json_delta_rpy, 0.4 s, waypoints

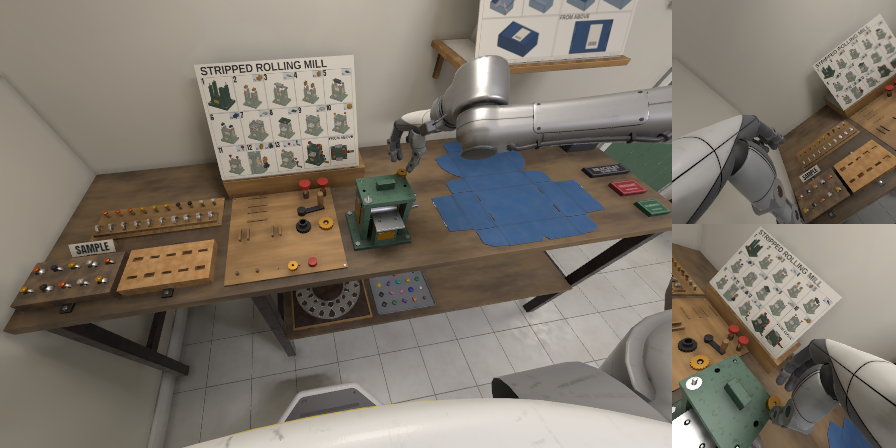R 602 -250 209, 0 0 -100, 95 32 0, 30, tips 15 28 134, 25 74 135, 7 74 135, -11 43 71. L 435 516 446, 0 0 -100, -100 0 0, 104, tips 9 10 133, 25 -112 135, 6 -113 135, -11 -113 131. Base. Head -9 51. Camera 129 -11 602, 61 -10 -78, -16 -99 0

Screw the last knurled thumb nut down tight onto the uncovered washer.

{"right": {"position": {"x": -61.7, "y": 142.3, "z": -1.9}, "rotation": {"roll": 0.0, "pitch": -0.2, "yaw": 20.5}, "grip": 0.30, "thumb": {"thumb_x": 0.1, "thumb_y": 0.0, "thumb_z": 0.0}, "index": {"index_x": 0.4, "index_y": 0.8, "index_z": 0.0}, "middle": {"middle_x": 0.2, "middle_y": 0.4, "middle_z": 0.3}, "ring": {"ring_x": 0.0, "ring_y": 0.0, "ring_z": 0.1}}, "left": {"position": {"x": 0.2, "y": 0.5, "z": -0.3}, "rotation": {"roll": -0.1, "pitch": 0.0, "yaw": 0.0}}, "base": {"forward": 0.0, "left": 0.1, "turn_left": 0.0}}
